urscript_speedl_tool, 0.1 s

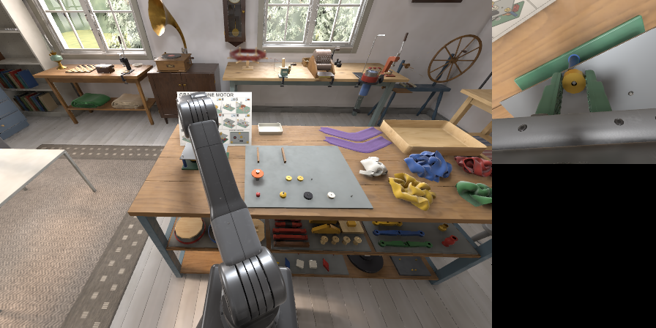R -208 589 843, 0 100 0, 91 0 -41, 26. Base. Head 3 41. Camera 679, 0 66 75, 100 0 0

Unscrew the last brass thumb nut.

speedl(in_tool([0.001, -0.003, -0.001, 0.00, 0.00, -2.21]), a=5)
rq_move(255)
set_base([0.000, 0.000, 0.00])
set_head([0.00, 0.00])
